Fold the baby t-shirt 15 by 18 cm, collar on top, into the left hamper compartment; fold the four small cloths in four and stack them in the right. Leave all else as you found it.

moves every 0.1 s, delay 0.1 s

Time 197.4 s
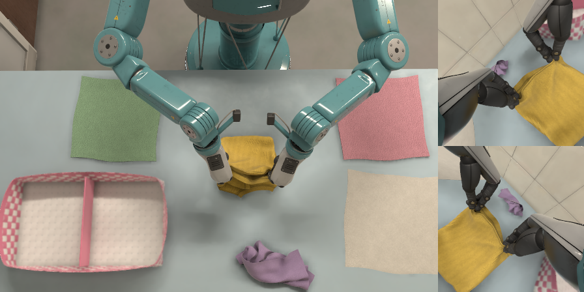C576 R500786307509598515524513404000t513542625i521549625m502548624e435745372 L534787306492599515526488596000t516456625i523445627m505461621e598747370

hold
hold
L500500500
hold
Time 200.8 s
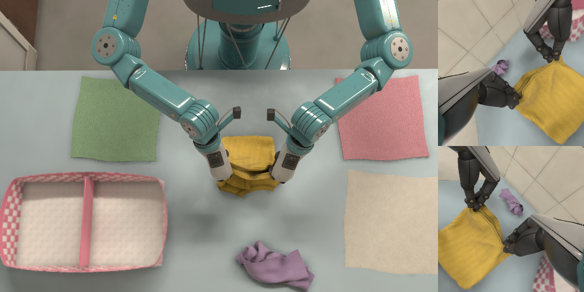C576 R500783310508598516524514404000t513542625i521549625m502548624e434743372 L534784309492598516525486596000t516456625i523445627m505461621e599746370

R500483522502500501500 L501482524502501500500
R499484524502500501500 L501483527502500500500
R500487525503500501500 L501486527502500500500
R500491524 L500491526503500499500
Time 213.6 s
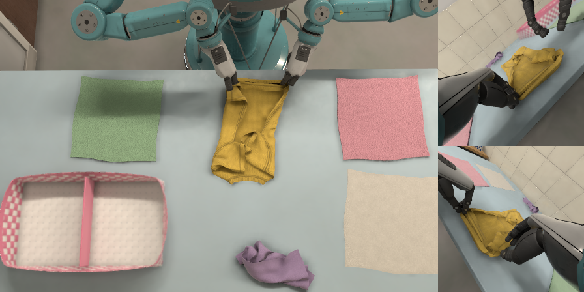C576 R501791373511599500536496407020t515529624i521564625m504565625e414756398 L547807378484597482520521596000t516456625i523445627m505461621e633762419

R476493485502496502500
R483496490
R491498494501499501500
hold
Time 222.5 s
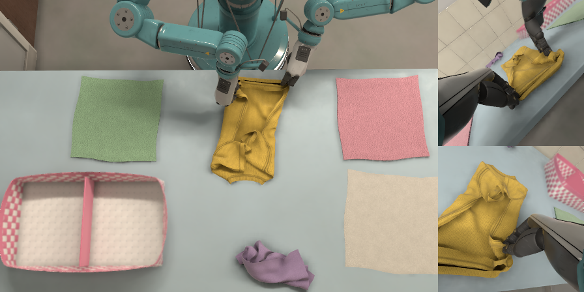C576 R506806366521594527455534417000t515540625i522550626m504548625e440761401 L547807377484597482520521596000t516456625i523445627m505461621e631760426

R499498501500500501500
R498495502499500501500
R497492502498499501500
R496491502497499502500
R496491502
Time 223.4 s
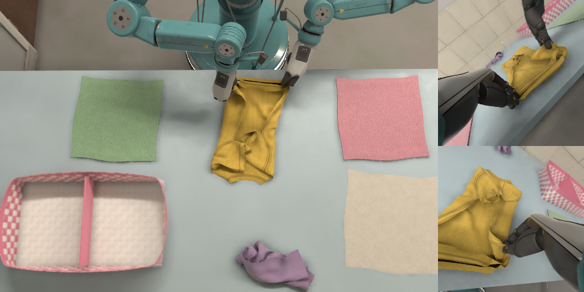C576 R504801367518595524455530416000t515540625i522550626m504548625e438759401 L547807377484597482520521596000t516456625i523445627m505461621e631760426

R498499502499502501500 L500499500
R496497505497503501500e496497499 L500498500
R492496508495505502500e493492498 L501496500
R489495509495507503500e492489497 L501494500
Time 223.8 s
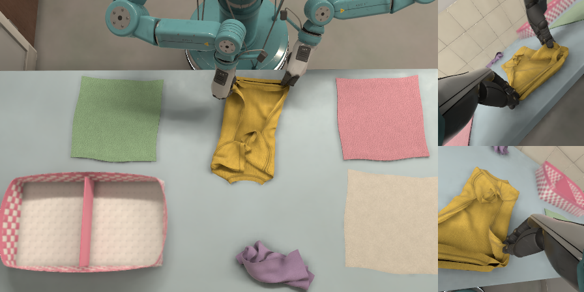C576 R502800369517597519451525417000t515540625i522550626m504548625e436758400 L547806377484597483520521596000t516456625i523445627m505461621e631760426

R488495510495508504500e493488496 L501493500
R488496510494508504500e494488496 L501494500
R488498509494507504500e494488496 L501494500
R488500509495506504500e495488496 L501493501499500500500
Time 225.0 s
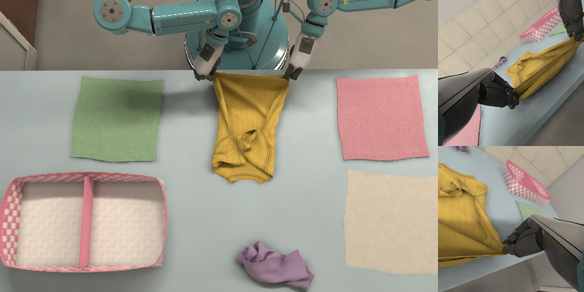C576 R489799378505600498431502428000t515540625i522550626m504548625e432746397 L548800380483596477520526594000t516456625i523445627m505461621e633758428

R497503504499502502500e502498498 L500502505499500500500
R498502503499501501500e502498498 L500501504499500500500
Re501498499
hold
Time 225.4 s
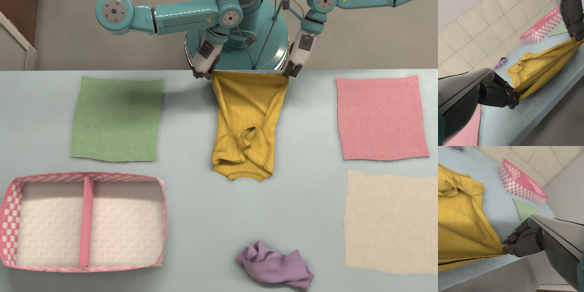C576 R488800380504600496429500429000t515540625i522550626m504548625e433745396 L547800381483596476520527594000t516456625i523445627m505461621e634759429

R500500500
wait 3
L501500500
hold
L501500500
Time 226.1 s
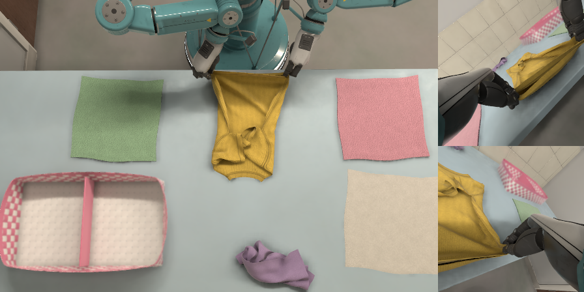C576 R488800380504600496429500429000t515540625i522550626m504548625e433745396 L548800381483596476520527594000t516456625i523445627m505461621e634759429

hold
hold
hold
R500502502498500499500 L500502501499501501500
R500505504496498498500e498496499 L500505502
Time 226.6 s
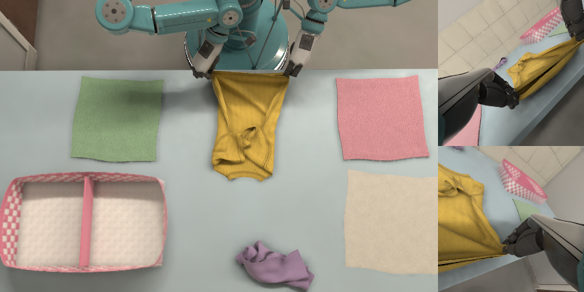C576 R488800380504600496429500429000t515540625i522550626m504548625e433745396 L548800381482595476521528594000t516456625i523445627m505461621e634759429

R499508505494497497500e497493499 L500509502498503501500
R498509506493496496500e495498502 L500510503498505501500
R499509507492495495500e492503504 L500509504498506500500
R499508506492494495500 L500507504499506500500
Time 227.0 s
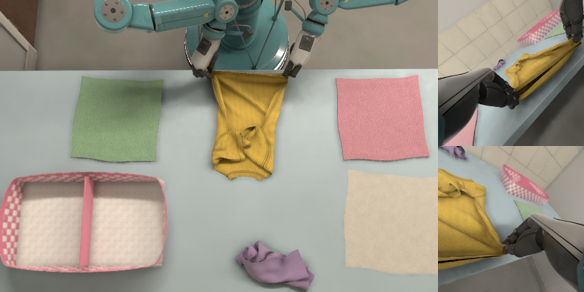C576 R488804382509599487433496426000t515540625i521550626m504548625e431744396 L548804382480595475525530592000t516456625i523445627m505461621e635759432

R498506504493494494500 L499502503501508500500
R498505503494493492500e481506510 L497496502503510499500
R498503502495493491500e477505512 L494492501505513497500
R498502501495492491500 L492490501508515496500
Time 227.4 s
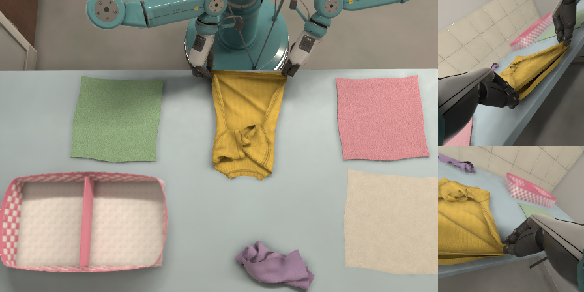C576 R488806383521595478440495420000t514540625i521550626m504548625e426746399 L547804384478595479537528588000t516456625i523445627m505461621e637756432

R499502501496493492500 L492490501509516496500
R499502501497495494500 L491491501509516496500
L489494500508515495500
L487496501508514494500
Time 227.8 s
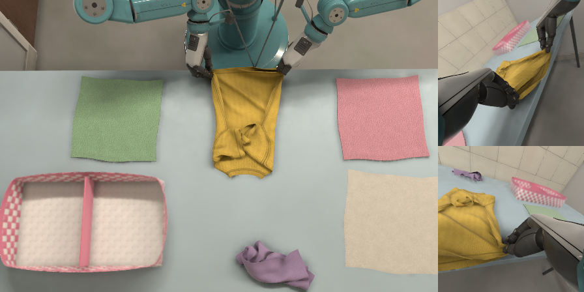C576 R488807383533591475447496415000t514540625i521550626m504548625e417746404 L542800385483598498561513578000t516456625i523445627m505461621e636747423

L487496501508514494500
L486496501507515494500
L485497501506514493500
L485499501506513493500e480489474
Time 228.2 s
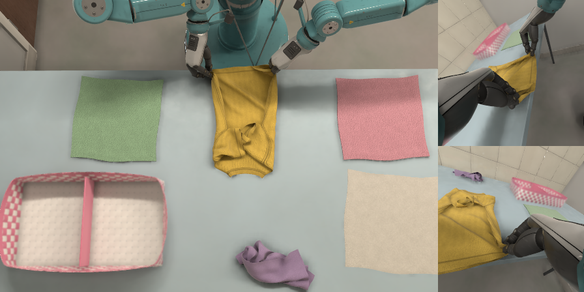C576 R488807383532591475447496415000t514540625i521550626m504548625e417746404 L537799386493599510576499564000t516456625i523445627m505461621e630743413

L486500501505513493500
L487502501504513492500
L486504502503512492500
L486506502503512493500
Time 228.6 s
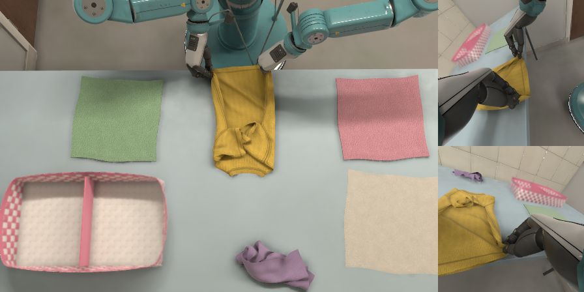C576 R488807383532591475447496416000t514540625i521550626m504548625e417746404 L532800386507598516586486549000t516455625i523445627m505461621e620740403

L487507501502511493500
L488507500501509492500
L488509500501508491500
L489510500501507491500
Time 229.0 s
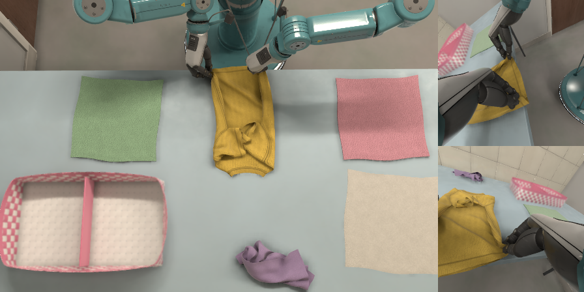C576 R488807383532591475447496416000t514540625i521550626m504548625e417746404 L527802387519597517590476537000t516455625i523445627m505461621e612740398

L491510501500506493500
L494508500500504495500
L497504500500502497500
hold
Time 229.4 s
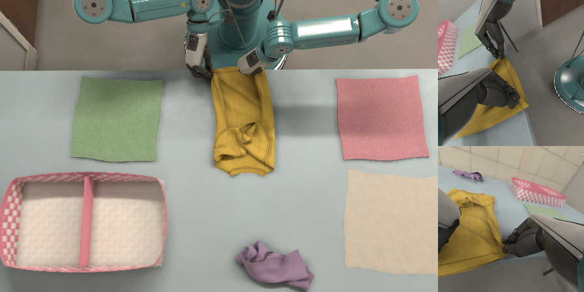C576 R488807383532591476447496416000t514540625i521550626m504548625e417746404 L524806387530594516590467529000t516455625i523445627m505461621e603740394

hold
hold
L499500500t503471486i495524489m500501499
L498500499t501487494i497512495m500492502
L497501499t500507499i498496499m500485503
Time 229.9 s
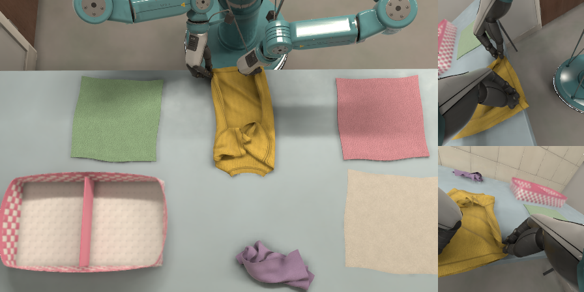C576 R488807383532591476447496415000t514540625i521550626m504548625e417746404 L524806387530594515590466529000t516455625i524444627m505460621e602740394

L496501499500500499500t500508499i498493498m500481504
L496500499t499517500i498493498m499484504
Lt498517500i498494498m499490502
L499499500t499508501i499498500m499492502
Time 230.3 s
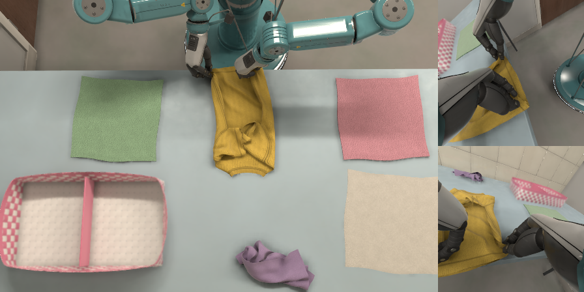C576 R488807383532591476447496416000t514540625i521550626m504548625e417746404 L523806386531594515589466529010t515465624i521437625m505443624e600741393

Lt500501500i500501500m500495501
L500495500500500501500
L500489500t500498500
L500483500499499502500i500501500
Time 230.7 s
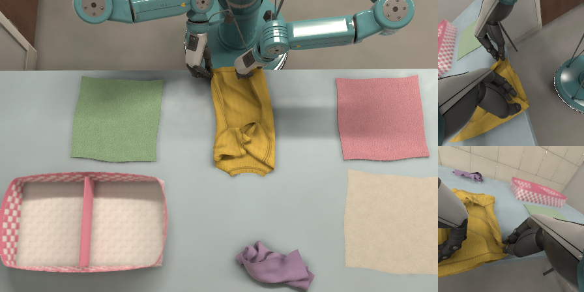C576 R488807383532591476447496415000t514540625i521550626m504548625e417746404 L522805386530594515590466529017t515470624i521437625m504437625e600740393

L500480500499498503500
L500480500499498504500
L500481499499498504500
L501484494498496504500e508491502
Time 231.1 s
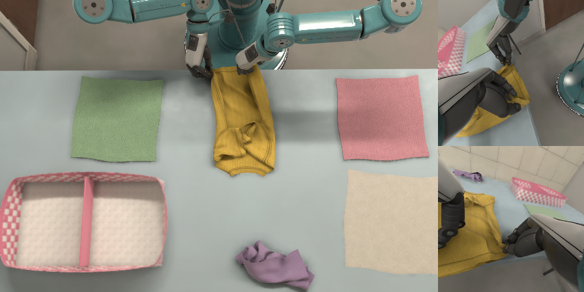C576 R488807383532591476447496415000t514540625i521550626m504548625e417746404 L522797386525596514590471532017t515469624i521438625m504437625e603737393

L502486489498494505500e509492503
L503488481498491505500
L504489474497488506500
L505489467496486506500
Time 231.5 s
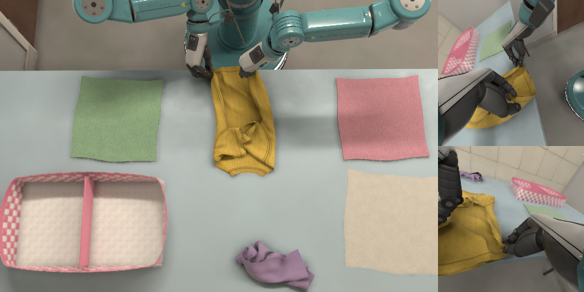C576 R488807383532591476447496415000t514540625i521550626m504548625e417746404 L523791380517598514588479543016t515469624i521438625m504437625e607734395

L505490463496485506500
L505491461496484506500
L504493461495484506500
L503495463495485506500e500499500
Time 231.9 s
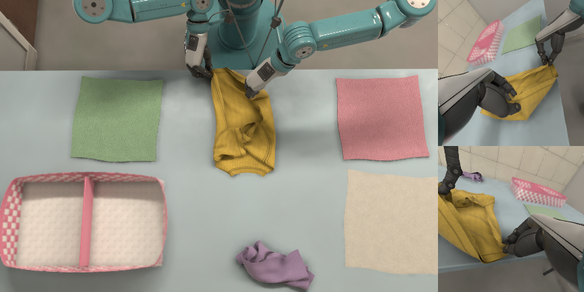C576 R488807383532591476447496416000t514540625i521550626m504548625e417746404 L524786362504599510576491565016t515469624i521438625m504437625e610734396

L503497465495486505500
L501500466495486504500
L499503467495486503500
L498507466495486503500
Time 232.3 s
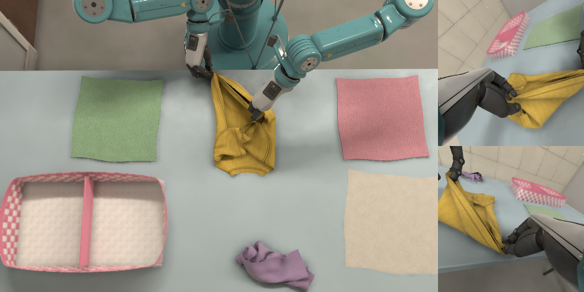C576 R488807383532591475447496416000t514540625i521550626m504548625e417746404 L524786347496600503561499579016t515469624i521438625m504437625e608735395

L497509465494486503500m500501500
R500500500 L497511465494485503500
L496511467494486503500i500499501
L496510470495488503500
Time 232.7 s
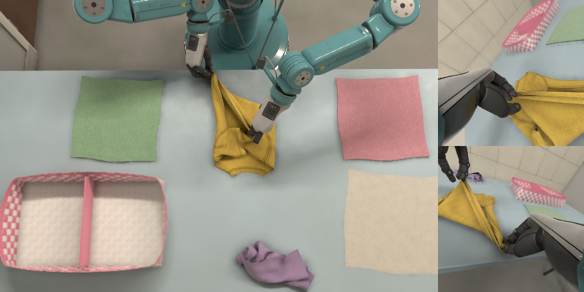C576 R488806383532591475447496416000t514540625i521550626m504548625e417746404 L523791332492600495543508590015t515469624i521440625m504438625e600740393

L496509474495489502500e483506496
L496508482496492501500
L497506489497495501500
L499503495
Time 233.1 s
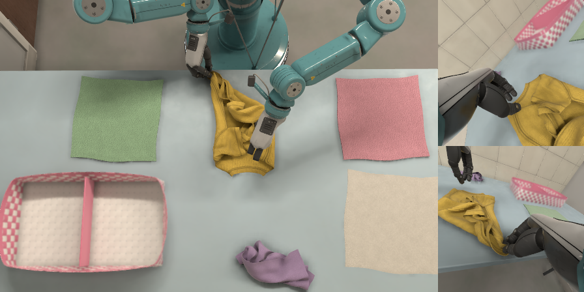C576 R488807383532591476447496416000t514540625i521550626m504548625e417746404 L521794324491599489532513594016t515469624i521437626m504438625e595742392

hold
L500500500
L500500500
L500501499
L499503497501499499500
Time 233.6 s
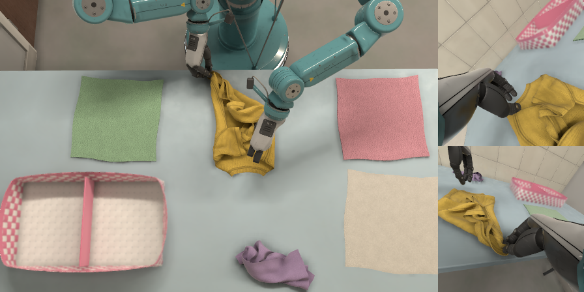C576 R488807383532591476447496415000t514540625i521550626m504548625e417746404 L521794323491599488531514594016t515469624i521437626m504438625e594743392

L497506494502497498500
L496510489502495498500
L495514486502494497500
L495515487503494497500
